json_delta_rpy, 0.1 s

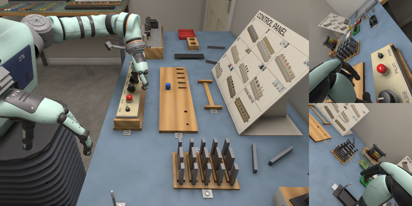R 397 -331 196, -1 0 -100, 100 0 -1, 81, tips 13 -10 103, 18 89 104, 3 90 105. L 504 46 75, 0 0 -100, -48 88 0, 19, tips 15 -17 91, 14 -61 92, 6 -37 56. Base. Camera 563 -573 457, -2 81 -59, 100 1 -1

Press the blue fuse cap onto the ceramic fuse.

{"left": {"position": {"x": 19.9, "y": 21.2, "z": -1.3}, "rotation": {"roll": 0.0, "pitch": 0.1, "yaw": -4.0}, "grip": 0.25, "middle": {"middle_x": 0.0, "middle_y": 0.1, "middle_z": 2.6}}}
